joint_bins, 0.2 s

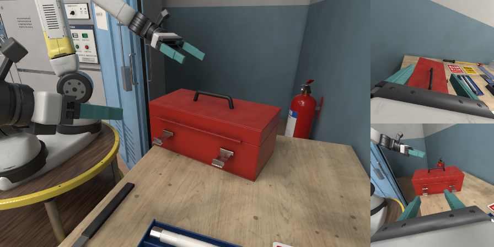R joints 45 5 12 123 55 81 40, 457 -156 1162, 25 89 -38, 97 -22 12, 72. L joints 38 -17 4 138 88 44 63, 516 250 1214, 89 -28 -37, -28 -96 5, 110. Camera 770 -518 1342, -31 85 -42, 94 34 0

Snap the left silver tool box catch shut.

116 120 136 146 127 98 137 73 126 134 144 113 92 108 167 255
